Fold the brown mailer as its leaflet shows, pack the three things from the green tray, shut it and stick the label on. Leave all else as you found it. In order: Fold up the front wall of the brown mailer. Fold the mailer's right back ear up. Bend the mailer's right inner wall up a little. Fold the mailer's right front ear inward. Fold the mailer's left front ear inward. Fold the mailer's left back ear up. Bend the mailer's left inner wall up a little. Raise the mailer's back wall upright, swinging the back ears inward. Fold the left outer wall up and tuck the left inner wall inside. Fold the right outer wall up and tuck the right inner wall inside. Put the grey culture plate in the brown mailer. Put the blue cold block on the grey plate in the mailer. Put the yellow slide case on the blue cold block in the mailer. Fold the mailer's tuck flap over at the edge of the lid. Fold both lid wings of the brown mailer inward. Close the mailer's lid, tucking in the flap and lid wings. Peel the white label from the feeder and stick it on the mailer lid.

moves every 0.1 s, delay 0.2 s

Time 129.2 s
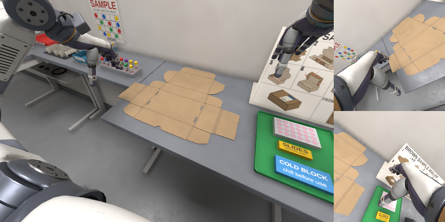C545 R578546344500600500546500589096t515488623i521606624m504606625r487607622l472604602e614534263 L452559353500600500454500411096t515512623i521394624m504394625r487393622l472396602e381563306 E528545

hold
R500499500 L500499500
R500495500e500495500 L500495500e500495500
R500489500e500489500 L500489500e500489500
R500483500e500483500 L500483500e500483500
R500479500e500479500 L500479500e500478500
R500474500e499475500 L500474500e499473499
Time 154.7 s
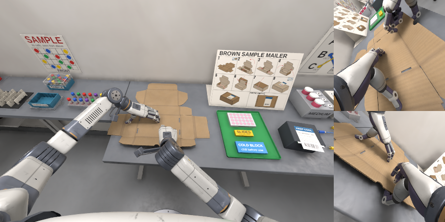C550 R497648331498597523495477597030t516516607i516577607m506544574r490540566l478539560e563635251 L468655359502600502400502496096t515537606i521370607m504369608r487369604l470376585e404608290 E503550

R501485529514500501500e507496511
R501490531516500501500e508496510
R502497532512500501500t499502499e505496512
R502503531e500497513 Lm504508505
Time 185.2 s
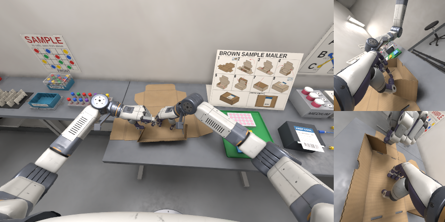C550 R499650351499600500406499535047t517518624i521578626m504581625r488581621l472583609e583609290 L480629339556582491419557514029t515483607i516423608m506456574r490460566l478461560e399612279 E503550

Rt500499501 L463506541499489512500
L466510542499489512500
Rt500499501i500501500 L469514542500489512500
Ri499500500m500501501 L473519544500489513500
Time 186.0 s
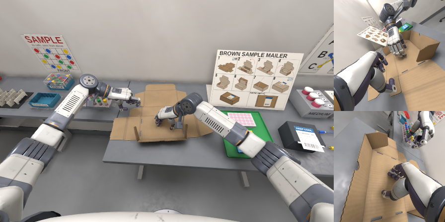C550 R499650351500600500406500535052t516515625i521584626m504582625r488581621l472583609e583609291 L455637371530596501405529488029t516484607i516423608m506456574r490460566l478461560e401601294 E503550

Ri500497499 L496535519500489513500
Rt499497501i500498500 L501527508500492509500
Rt499497500 L502514503
Rm499500500
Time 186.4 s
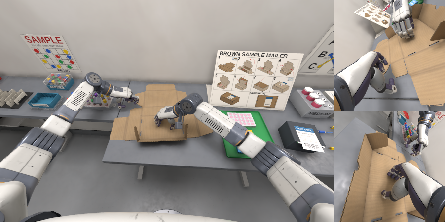C550 R498650351499600500406499535051t516515624i521581625m504581625r488581621l472583609e583609291 L450649381513599503404514474029t516484607i516423608m506456574r490460566l478461560e406601298 E503550

hold
Rt498496500
Rm500499501
hold
L500502501
hold
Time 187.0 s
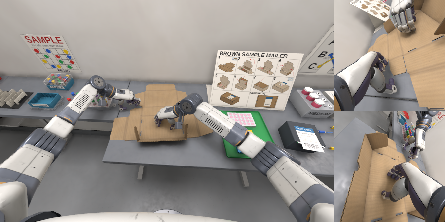C550 R498650351499600500406499535051t515514624i521580625m504581625r488581621l472583609e583609291 L451650381512599503405512472029t516484607i516422608m506456574r490460566l478461560e406601298 E503550

Rt499496501
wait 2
R503512500t498496501 L502501494500496500500
R503514500m501500500 L505503488500492500500e484506482
R504514499 L506511489500493500500
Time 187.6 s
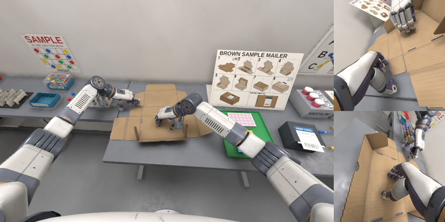C550 R498650351499600500406499535051t515514624i521580625m504580626r488581621l472583609e583609291 L450650381512599503405512472029t516484607i516422608m506456574r490460566l478461560e405601296 E503550

Rt498496500 L508518496
L509517501
R504514500m500501500 L509509503
L506505502
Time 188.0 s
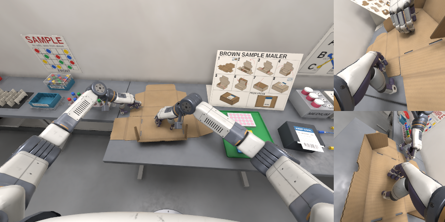C550 R498651351500600500407500536051t515514625i521580625m504580625r488581621l472583609e583609291 L453655378512599505407512465029t516484607i516423608m506456574r490460566l478461560e403604293 E503550

L505503502
Rt499495500 L504499502
L505493502
Rm499501500 L506488502
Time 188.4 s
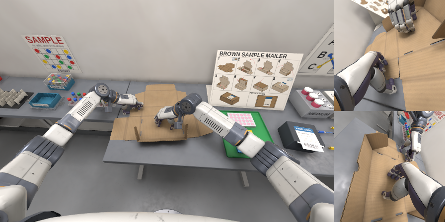C550 R498651351500600500407500536052t515514624i521580625m504580625r488581621l472583609e583609291 L455655378511599505407512465030t516484607i516422608m506456574r490460566l478461560e404604293 E503550

Ri499501500 L507485502
L508485501
L510486502
L512488502
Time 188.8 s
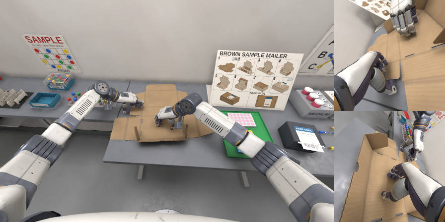C550 R498651351500600500406500535052t515513624i521579625m504580625r488581621l472583609e583609291 L456650378511599505407512465031t515485607i516422608m506456574r490460566l478461560e403603294 E503550

Rm500502501 L514489502t502498499
Rt499497501i500502501 L515490502
Rt499498501 L515493502
Rm501502501 L512498501
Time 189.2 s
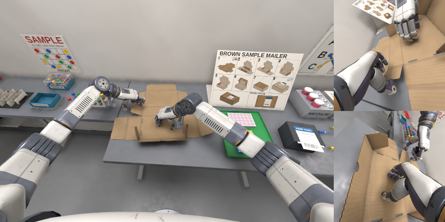C550 R498651351500600500406500535053t515512624i520579625m503580625r488581621l472583609e583609291 L459644378511599505407512465030t515485607i516422608m506456574r490460566l478461560e403602295 E503550

Ri501503500
Lt502499500
Rt499498500i501503500
hold
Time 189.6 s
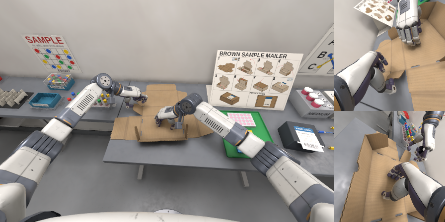C550 R498651351500600500407500536053t515513625i521580626m504581625r488581621l472583609e583609291 L462642379511599505407512465029t515484607i516422608m506456574r490460566l478461560e404601296 E503550

hold
L496502501
L488500501t503499500
Rt499499500 L479510502t502500500
